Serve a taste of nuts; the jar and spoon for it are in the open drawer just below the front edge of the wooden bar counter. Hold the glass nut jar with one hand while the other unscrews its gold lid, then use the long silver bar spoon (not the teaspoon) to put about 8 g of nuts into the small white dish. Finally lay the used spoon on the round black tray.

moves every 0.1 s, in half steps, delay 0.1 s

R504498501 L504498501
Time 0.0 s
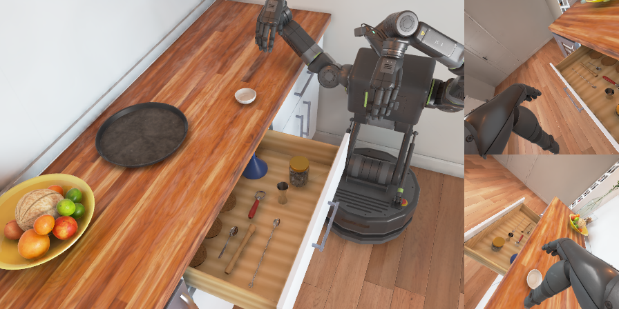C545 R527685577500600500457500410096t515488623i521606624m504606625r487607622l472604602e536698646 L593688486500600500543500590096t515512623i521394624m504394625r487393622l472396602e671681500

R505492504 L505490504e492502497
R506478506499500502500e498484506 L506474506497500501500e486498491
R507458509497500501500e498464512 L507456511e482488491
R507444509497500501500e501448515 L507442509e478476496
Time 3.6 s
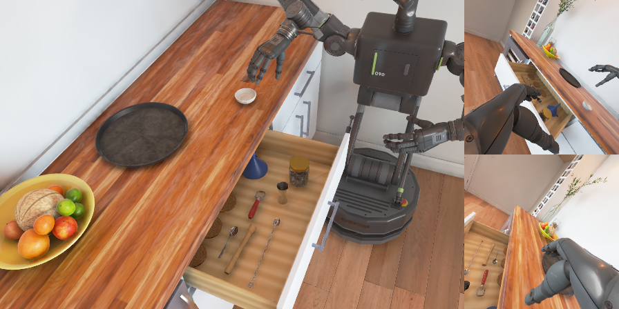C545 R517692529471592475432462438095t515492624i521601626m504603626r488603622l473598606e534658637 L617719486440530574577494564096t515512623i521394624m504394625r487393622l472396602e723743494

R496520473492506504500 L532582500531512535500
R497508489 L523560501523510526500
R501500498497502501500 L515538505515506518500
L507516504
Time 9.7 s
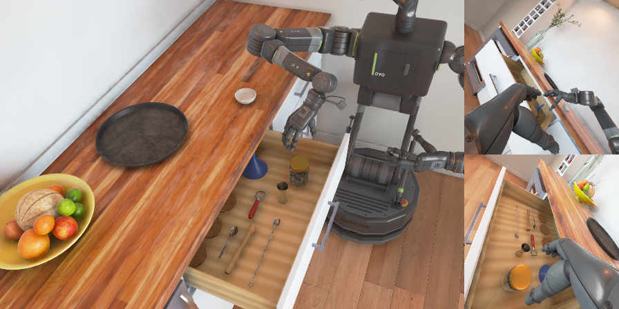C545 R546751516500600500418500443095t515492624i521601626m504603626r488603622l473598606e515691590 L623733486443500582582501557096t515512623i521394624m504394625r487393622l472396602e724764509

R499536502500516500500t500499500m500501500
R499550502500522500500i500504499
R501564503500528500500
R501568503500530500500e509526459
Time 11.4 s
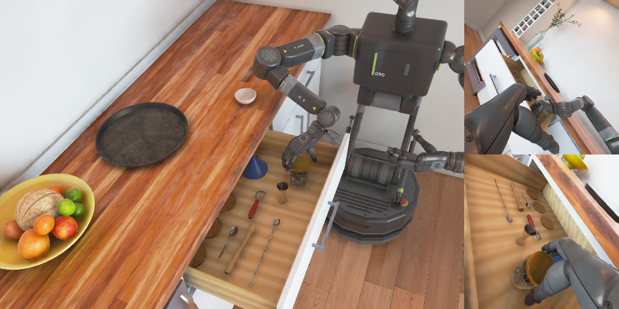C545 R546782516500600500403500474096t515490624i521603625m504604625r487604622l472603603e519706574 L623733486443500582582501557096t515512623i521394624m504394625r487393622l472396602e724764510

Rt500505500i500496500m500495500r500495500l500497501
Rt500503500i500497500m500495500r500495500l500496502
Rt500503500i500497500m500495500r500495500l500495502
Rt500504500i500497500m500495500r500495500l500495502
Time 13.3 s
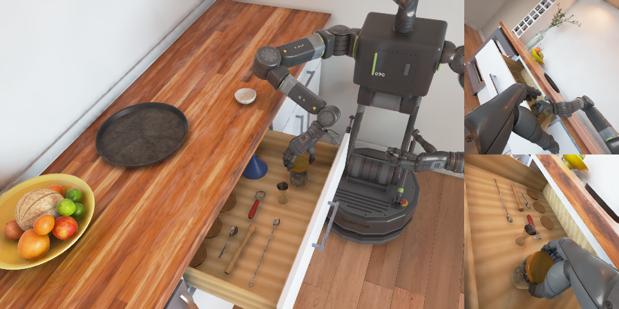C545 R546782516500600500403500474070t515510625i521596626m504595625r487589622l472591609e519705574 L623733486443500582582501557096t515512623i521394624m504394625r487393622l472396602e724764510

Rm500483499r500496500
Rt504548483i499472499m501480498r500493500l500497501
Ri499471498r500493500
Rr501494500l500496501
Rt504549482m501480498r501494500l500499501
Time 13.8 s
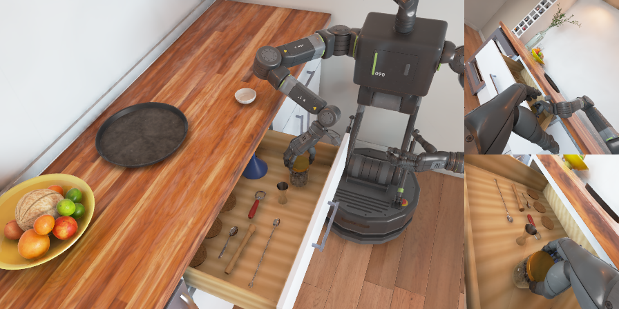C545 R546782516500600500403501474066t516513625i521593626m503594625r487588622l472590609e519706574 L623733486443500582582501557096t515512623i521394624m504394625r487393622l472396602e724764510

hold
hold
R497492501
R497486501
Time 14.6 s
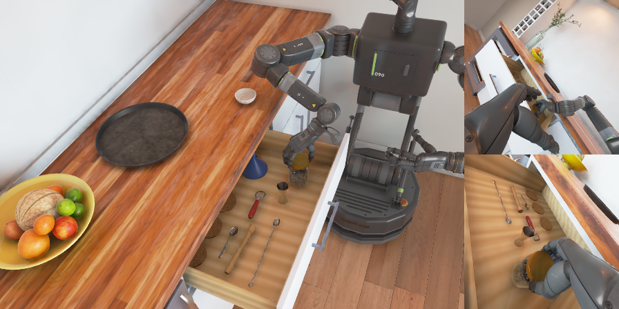C545 R546778516501600500403501474066t517513625i521594626m503594625r487588622l473587610e519704575 L622733486443500582582501557096t515512623i521394624m504394625r487393622l472396602e724764509

R500396500e501454517
R502394501e503450516
R512398502e508454507
R527406502e511458497
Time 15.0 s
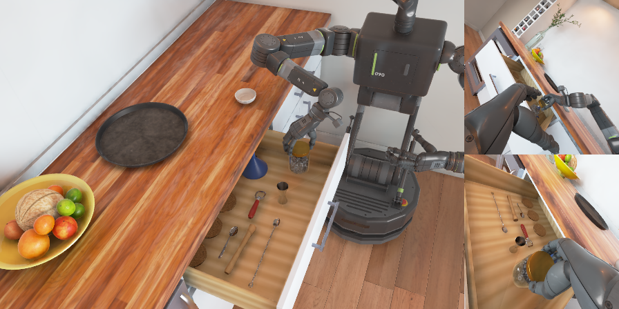C545 R546759516500600500403500474066t516513625i521594626m503594625r487588622l473588610e518695579 L623733486443500582582501557096t515512623i521394624m504394625r487393622l472396602e724764510

R549418504e524454478 Le498502499
R572426507t501549482m502480498r501495500e540432467 L501498503
R588434508e557410462 L498500508
R594436508e569404462 L491502514
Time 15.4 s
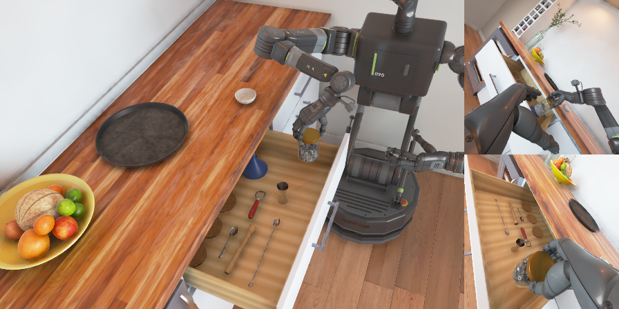C545 R557745516500600500403500474066t516513625i521594626m504594625r487588622l473588610e522685576 L622733486443500582582501557096t515512623i521394624m504394625r487393622l472396602e724764510

R596440508e575412464 L477508526
R594440510e583414470 L465510535
R592440509e582424474 L456512545
R592440509e584430481 L453516548500500500500
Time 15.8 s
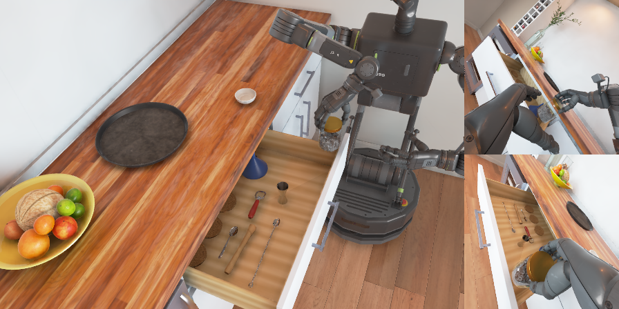C545 R575734518500600500403500475066t515513625i521593626m504595625r487589622l473588610e537667569 L617735491443500582582501557096t515512623i521394624m504394625r487393622l472396602e722766510

R590444508500500500500e582436487 L453516546
R580448507e573450490 L460514539
R557458506e551470491 L471508531500500500500
R536472505e529486495 L481506521
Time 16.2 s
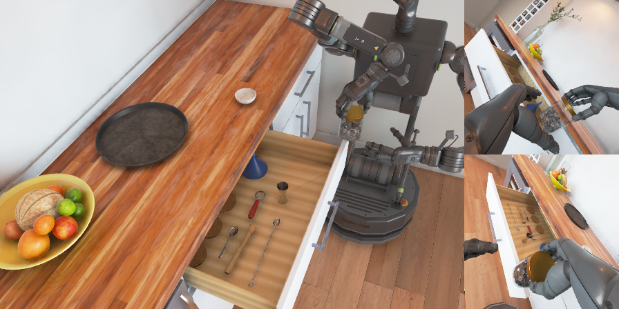C545 R592725519500600500403500475066t515513625i521593626m504595625r487589622l473588610e552655566 L609738499443500582582501557096t515512623i521394624m504394625r487393622l472396602e718769512

R515484505e513494498
Re504498499
L499496504
hold
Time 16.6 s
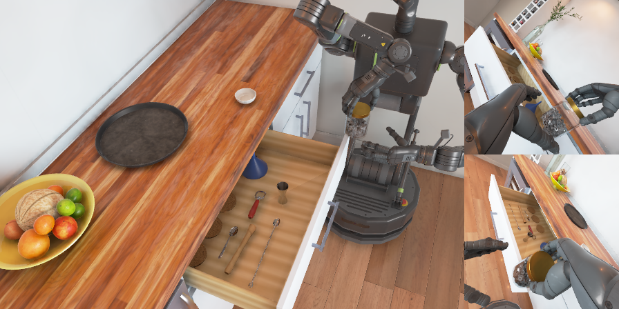C545 R595723519500600500403500475066t515513625i521593626m504595625r487589622l473588610e556653565 L607739501443500582582501557096t515512623i521394624m504394625r487393622l472396602e717769512

hold
R499492502
L499498504
L494498511
L487498521
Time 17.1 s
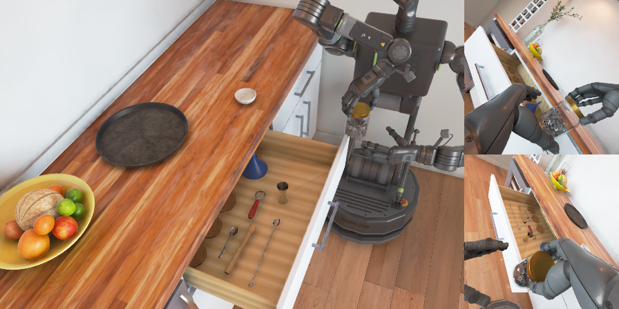C545 R595723519500600500403500475066t515513625i521593626m504595625r487589622l473588610e556653565 L607739501443500582582501557096t515512623i521394624m504394625r487393622l472396602e717769512

L475498538
Rt504549482 L464498553e488504498
L455498565
L454500569
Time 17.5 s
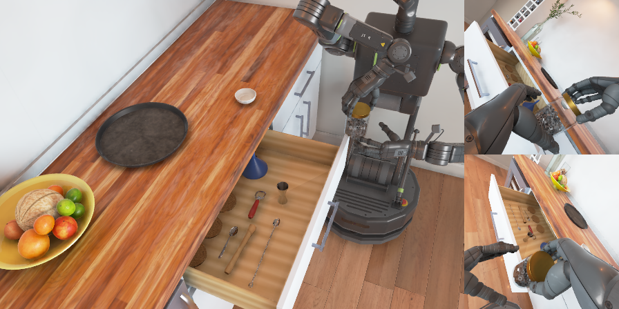C545 R595723519500600500403500475066t515513625i521593626m504595625r487589622l473588610e556653565 L601739509443500582582501557096t515512623i521394624m504394625r487393622l472396602e716770512

L457500566
L462498557
L471498545
L477498537
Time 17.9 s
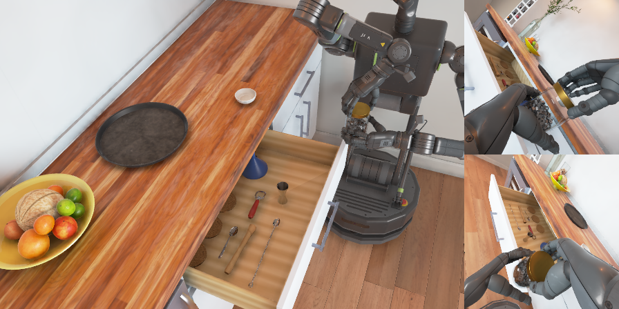C545 R595723519500600500403500475066t515513625i521593626m504595625r487589622l473588610e556653565 L593740521443500582582501557096t515512623i521394624m504394625r487393622l472396602e711772512

L486498525
L491498516
hold
hold
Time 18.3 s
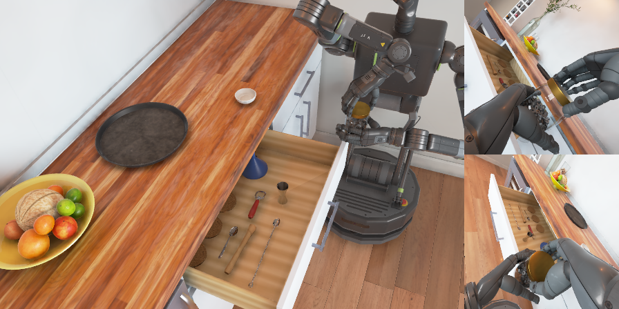C545 R595723519500600501403500475066t515513625i521593626m504595625r487588622l473588610e556653565 L590740525443500582582501557096t515512623i521393624m504394625r487393622l472396602e708772512

L501498504i500502501
Lt500496501i500501500m500505500r500505500l500503502
hold
Lt500496501m500505500r500505500l500503502
Lt500493500m500505500r500505500l500504502
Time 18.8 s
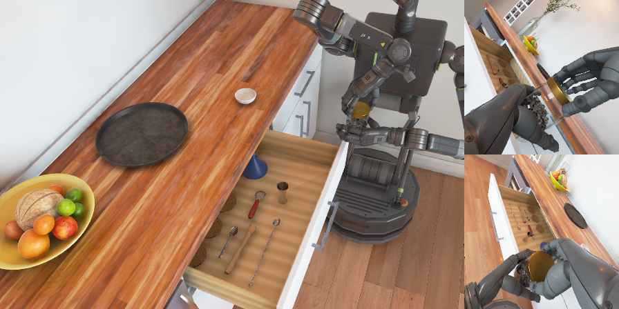C545 R595723519500600501403500475066t515513625i521593626m504595625r487588622l473588610e556653565 L590740525443500582582501557096t515509624i521394624m504398625r488397622l472398604e708772512

Lt500494500m500505500r500505500
Lt500495500m500505500r500505500l500503501
Lt500495500m500505500r500505500
Lt500494500m500505500r500505500l501500500
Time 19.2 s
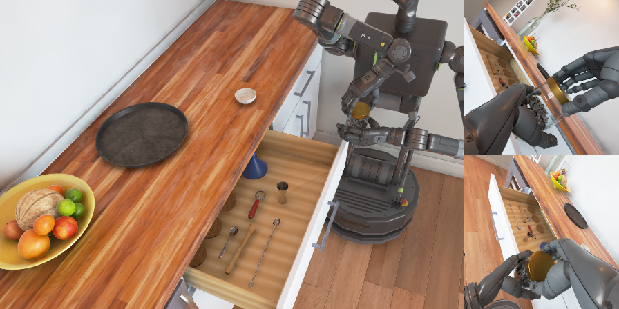C545 R595723519500600500403500475066t515513625i521593626m504595625r487588622l473588610e556653565 L590740525443500582582501557088t515502624i521394624m504404625r488403622l472402606e708772512

Lt500494500m500505500r500505500l500504502
Lt500494500m500505500r500505500l500509504
Lt500495500m500505500r500505500l500510503
Rt505549482i498472499 Lt499500500m500505500r500505500l501505502
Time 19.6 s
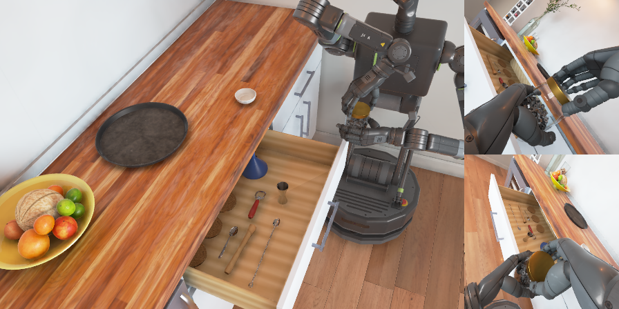C545 R595723519500600500403500475066t515513625i521593626m504595625r487588622l473588610e556653565 L590740525443500582582501557078t516495624i521394624m504410625r488410622l472406607e708772512

Lm500505500r500505500
Lm500505500r500505500
Lm500505500r500505500l501502501
Lm500505500r500505500l501500500
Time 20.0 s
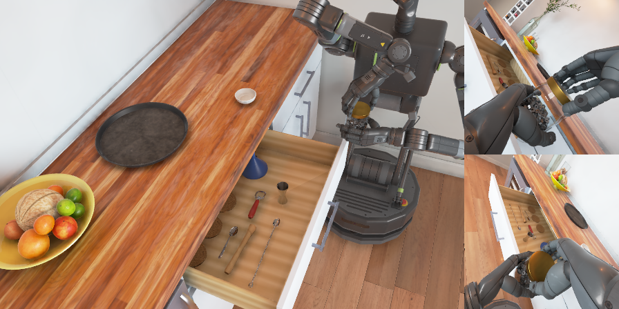C545 R595723519500600500403501475066t515513625i521593626m504594625r487588622l473588610e556653565 L590740525443500582582501557076t516496624i521394624m504416625r488416622l471408608e708773512

Lm500505500r499500500
Lm500505500r500499500
Lt500480500i500515504m500504499r500497500l502501500
Lt502461494i499526504m500509497l502502501
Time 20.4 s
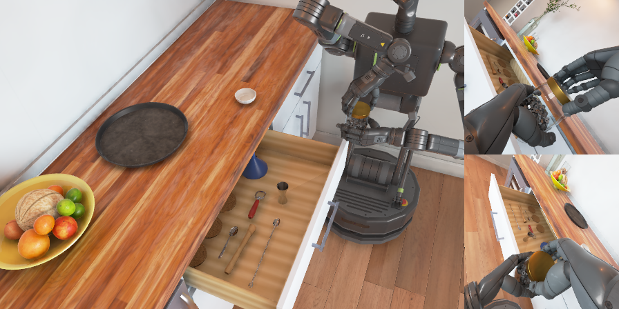C545 R595723519501600501403501475066t516513625i521593626m504594625r487588622l473588610e556653565 L590740525443500582582501557075t515497624i521394624m504421626r487417622l471407608e708773512

Lt504448486i499531503m500514496r501500500l501507502
Lt504453487m500516495r500504500l501509503
Lt503457489i499521502m500518495r500506500
Lr500504500l502505501
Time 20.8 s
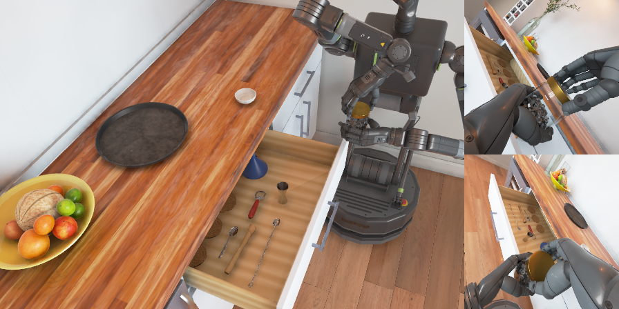C545 R595723519500600500403500475066t516513625i521594626m504595625r487588622l473588610e556653565 L590740525443500582582501557058t516486623i521406626m504420625r488416622l470411609e708773512

Lt504458488i499522501r500501500l503500500
hold
Ll503496499
Li499519502r500503500l503498499
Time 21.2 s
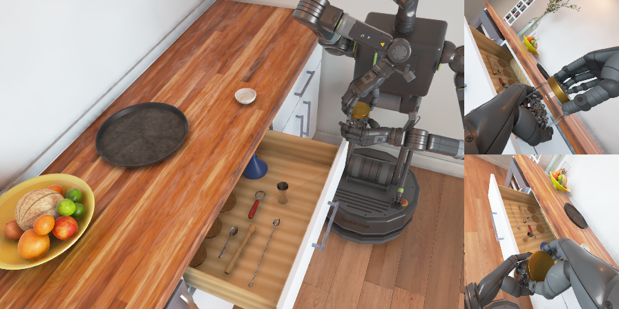C545 R595723519500600500403500475066t516513625i521594626m504595625r487588622l473588610e556653565 L590740525443499582582501557056t515486623i521408626m504421625r488416622l470415611e708773512

R501494503499496502500
R501494503499492502500
R501494503500482500500 Li499522502l503500500
R501492503500472500500t501549483r502495499
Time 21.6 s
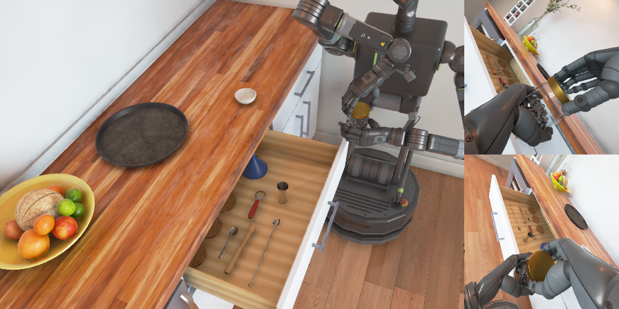C545 R595723519500600500404500473066t517513625i521594626m504594625r487588622l473588610e556653565 L590740525443499582582501557058t515486623i521405626m504421625r487416622l470414610e708773512

R501492504500456500500
R501492504498442499500t497548482r502501500
R502494507498428499500t493548482i501470499r502504500e442518536
R502494507498416499500t488548482
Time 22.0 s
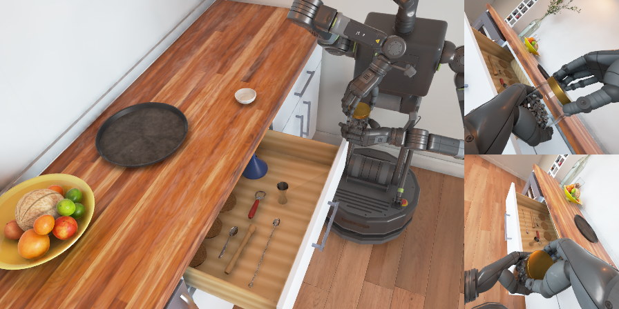C545 R595723520500600501413500450064t526514625i518594626m502593625r487587621l473588610e550655568 L590740524442499581581501558058t515486623i521405626m504421625r487416622l470414610e709773513

R503492509500408500500t486547482i503470499r501493500e422538550 Lt504459489m501517495r500501500l503500500
R501492509500408500500t485547482m505481497e418550551
R499492508500408500500e417558555
R496492507498412499500i501473499r500493500e423564555
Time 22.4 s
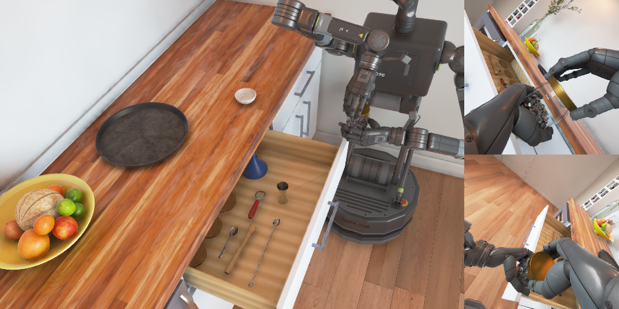C545 R595723521500600501453500412066t515513624i520593626m503595625r489592621l473588610e537661576 L590740525442499581581500558057t516486623i522405626m503422625r487417622l470414610e709773512

R496494507501412498500e430568553 Li498522501m501516495l503499500
R494494506501414498500t504548483i499475499e441570546
R494494506500414500500e452566539
R494494504500414500500t506548484e463564524
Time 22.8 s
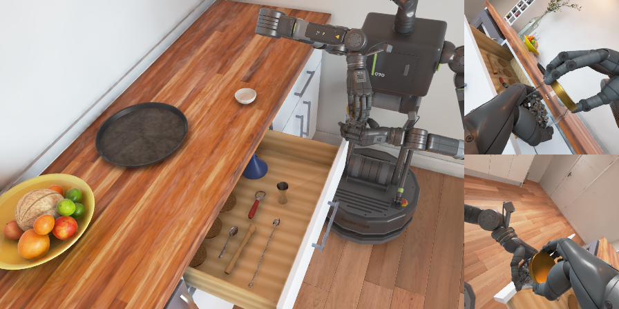C545 R595723522500600500510500401065t509513624i522592626m506596625r489593621l473588610e523674586 L590740525443499582582500557056t516486623i520408626m504422626r487417622l471413610e708773512

R495494503502414501500
R496494501503416499500t507548484i498475499r500492500e482550496
R496494501503416499500 Lt502459489i499518502l503498499
R496494501502414501500
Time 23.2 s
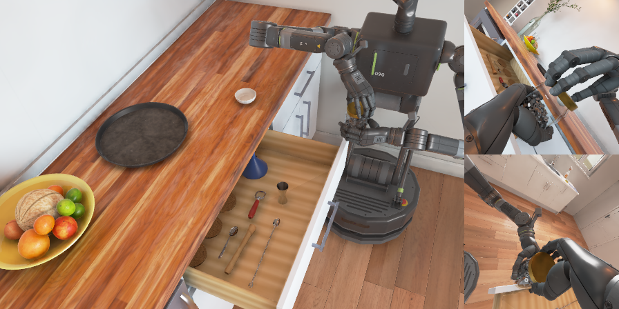C545 R593722522499600500563500422066t511513624i522592626m506595625r488592621l473588610e517685589 L590740525443499582582500557055t516485623i520408626m504422626r487416622l470414610e708773512

R496494499502412501500t505549483r500492500
R496494499502412501500e512534445
R499494497503412499500
R499492497502414501500e529516432
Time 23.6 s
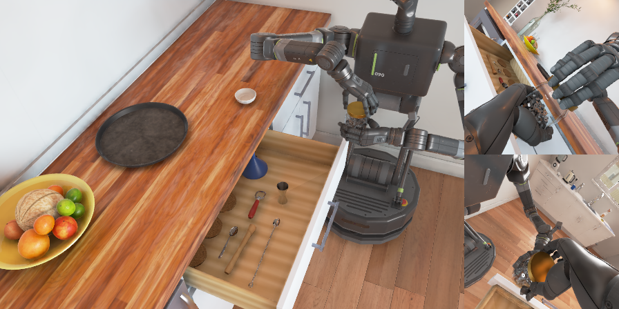C545 R592722522500600499595500470066t514513624i522592626m505595625r488591621l473588610e518693581 L590740525443499582582500557057t516485623i521406626m504422626r487416622l470414610e708773512

R501494498502414501500e536510428
R501494498502414501500 Lt502459490i499521502r500503500l504497499
R501494498502418501500t504549483i498474499m500480498
R501494496502428501500e543502438
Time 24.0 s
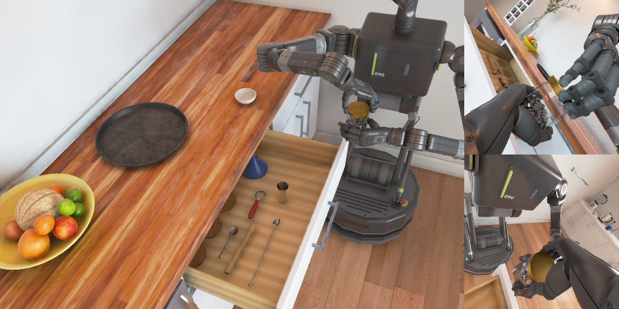C545 R591722521500600499596500527066t514513624i522592626m505595625r488590621l473588610e524697568 L590740525443499582582501557057t515485623i521406626m504421626r487416622l470414610e708773513

R503496499501446503500 Lt506452484i499530498m501520495r501507499l503499500
R502496501501464503500
R503496503502482501500
R501496503t505549483m500480498r501493500 Lt507451483i500525498m501522494r500507499
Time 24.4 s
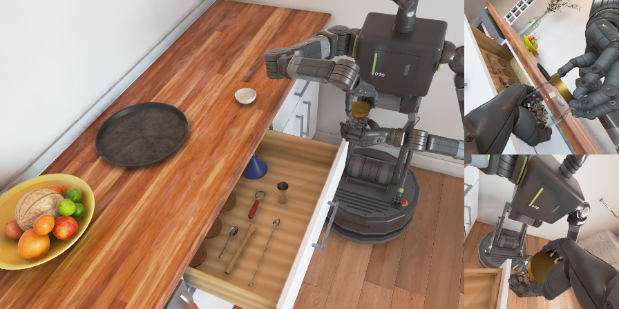C545 R591722520500600499579500561066t514513624i522592626m505595625r487590621l473588610e530697559 L590740525443499582582500557053t513485623i521413625m504422626r488417622l469413610e708773513

R501492503
R501490503501500503500
R503490503 Lt507450482i499525498m501523493
R503492503
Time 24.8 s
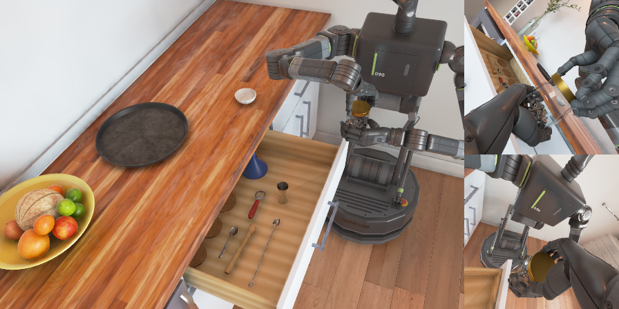C545 R591721520500600500577500564066t515513624i522592626m505595625r487590621l473588610e531697558 L590740525443499582582500557052t513485623i521414624m504422627r487417621l470413610e708773513

hold
hold
hold
hold
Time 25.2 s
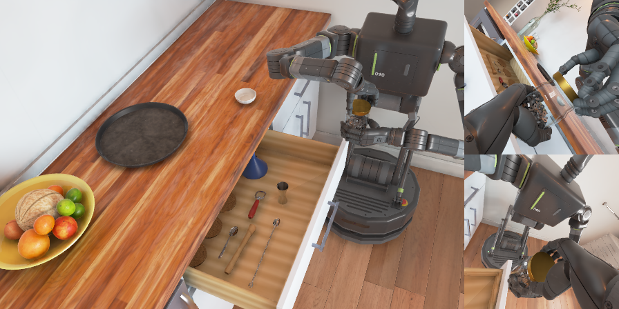C545 R591720520500600500577500564066t515513624i522592626m505595625r487590621l473588610e531696558 L590740525443499582582500557051t513485623i521414624m504422626r487417621l470413610e708773513

Rt506549483i498474499r501493500
R501496503
R501488503
R499476502
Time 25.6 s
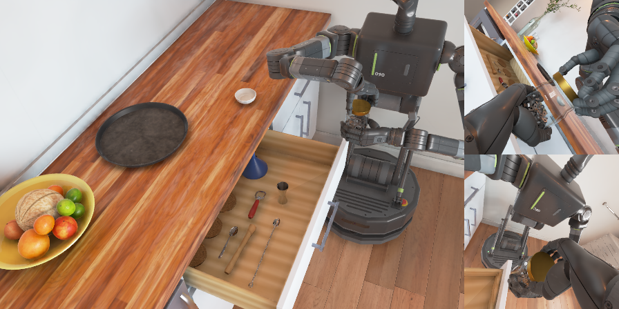C545 R591720520500600500577500564066t517512624i521592626m504594625r487589621l473588610e531696558 L590740525443499582582500557051t513485623i521414624m504422626r487417621l470413610e708773513

R495460503
R485452501t502550483r501493500e503476505
R466456501e496480511
R448472500e487492519
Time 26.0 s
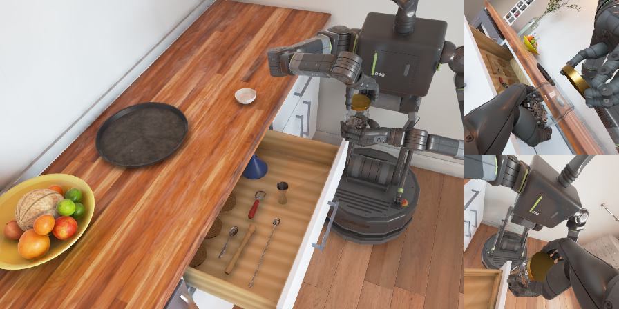C545 R590714520500600500577500564066t518512625i521592626m504594625r487589621l473588610e532693558 L590740525443499582582500557051t513485623i521414624m504422626r487417621l470413610e708773513

R431484498e482502522
R423494498e479504527
R419498497t501549483e481482534
R419498497500504500500e483464541
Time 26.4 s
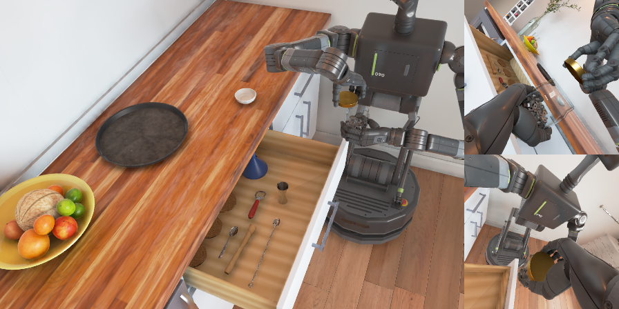C545 R577710519500600500577500564066t517513625i521592626m504594625r487589621l473588610e529692562 L590740525443499582582500557051t513485623i521414624m504422626r487417621l470413610e708773512

R421498497500514500500e480476542
R422506500499528502500e477498539 L506496502
R423512498499546502500e470510547 L511494497
R423512496499562502500e466512560 L521486492498496499500
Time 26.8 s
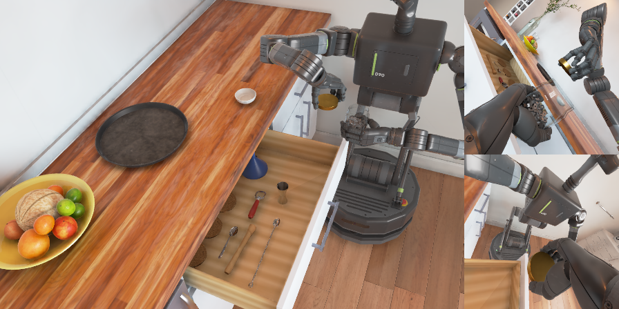C545 R561711518500600501583500556066t517513624i521592626m504594625r487589621l473588610e525688570 L590740525443499582582500557051t513485623i521414624m504422626r487417621l470413610e708773512

R425516499500570500500e466516560 L538484487498494499500
R427516499500572500500e468518565 L556480478498492499500
R427514497499572502500e472514567 L566478471498490499500
R427514497499572502500t501549483r502493500e476514566 L573472469500488500500
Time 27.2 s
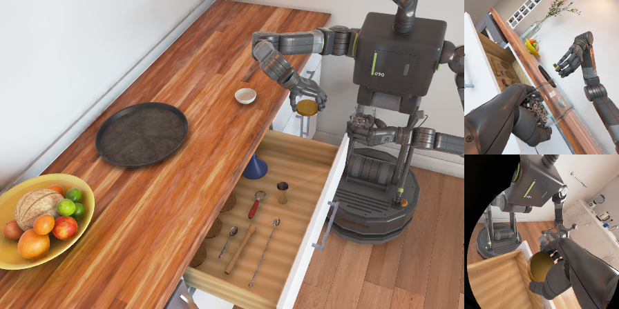C545 R545714518500600501599500515066t517513624i521592626m504594625r487589621l473588610e518691582 L596738522440499580580500560051t513485623i521414624m504422626r487417621l470413610e715771513

R427516499499574502500e479514563 L573474469500488500500
R425516499500574500500e482514561 L573472469498488499500
R425516499500572500500e485512558 L566478473498490499500
R423516496497572501500e486512556 L558478477500492500500
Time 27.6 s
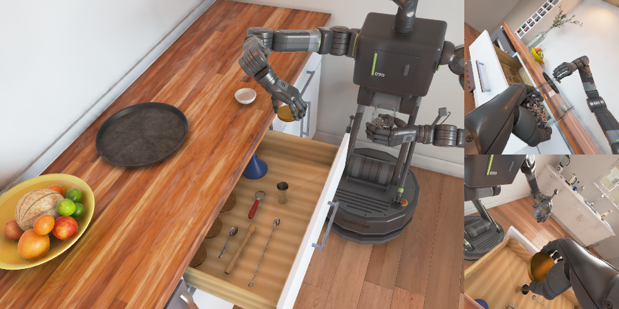C545 R530718517500600501594500465066t515513624i521592626m504594625r487589621l473588610e514693594 L610734515434499575575500566051t513485623i521414624m504422626r487417621l470413610e730766516

R423516498499572502500e491510554 L544484481500494500500
R425516499499572502500e493510548 L529488488498496499500
R425516499499574502500e495510542
R425516499499574502500e496508537 L504494501
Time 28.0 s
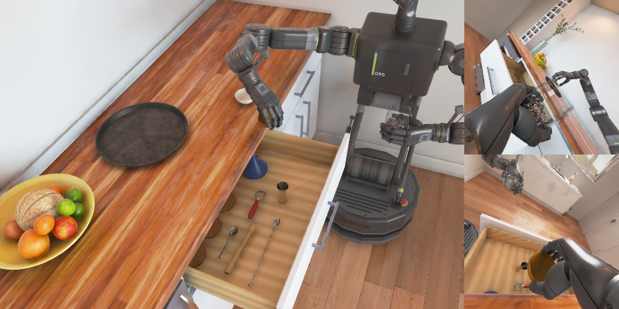C545 R515722516500600501565501424066t515513624i521592626m504594625r487590621l473588610e512695604 L619731511430499571571500570051t513485623i521414624m504422626r487417621l470413610e739762519

R425516499500574500500e498506533
R425516497498572499500e500504527
R425514497497572501500e500498519
R425516499499572502500
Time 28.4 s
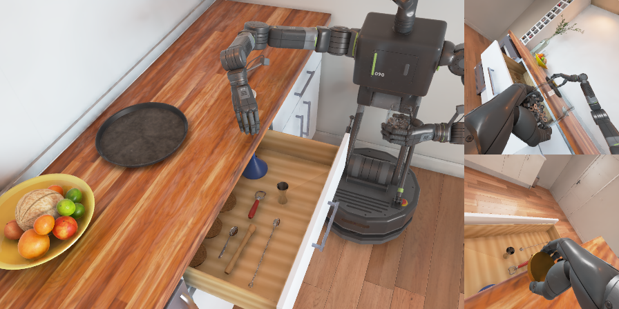C545 R500725515501600501521500402066t515513624i521592626m504594625r487590621l473588610e511696610 L619731511430499571571500570051t513485623i521414624m504422626r487417621l470413610e739762519

R429518498499572502500
R435524498499566502500
R448536498499552502500
R465548499502536501500
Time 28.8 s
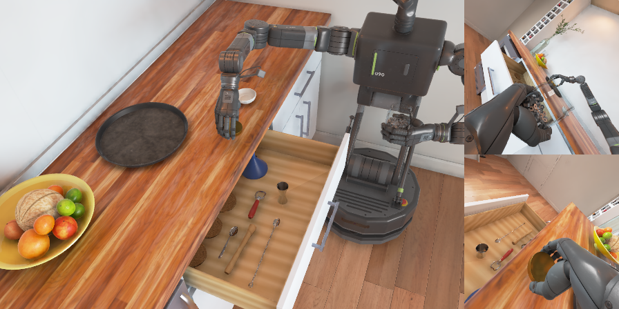C545 R485730515500600500473500404066t515513624i521592626m504594625r487590621l473588610e511697612 L619731511430499571571500570051t513485623i521414624m504422626r487417621l470413610e739762519

R483556501500518500500
R496556501499508502500
R501546503
R504530501
